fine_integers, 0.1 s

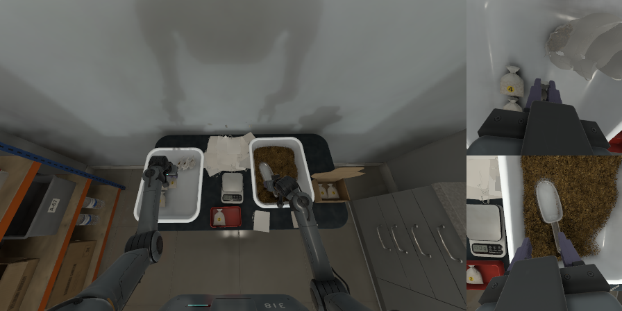R 427 -205 131, 30 6 -95, 19 -98 0, 56. L 489 354 62, 0 1 -100, 1 -100 -1, 16. Base. Head 0 66. Camera 220 0 962, 41 0 -91, 0 -100 0
42659,-20522,13092,-30574,-2849,-4826,5556,48898,35380,6229,-31363,-144,5,1576,0,0,0,-7,11513

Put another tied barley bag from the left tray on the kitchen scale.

42646,-20529,13090,-30576,-2851,-4825,5556,48897,35380,7130,-31360,-141,-15,905,-1,-4,0,17,11506
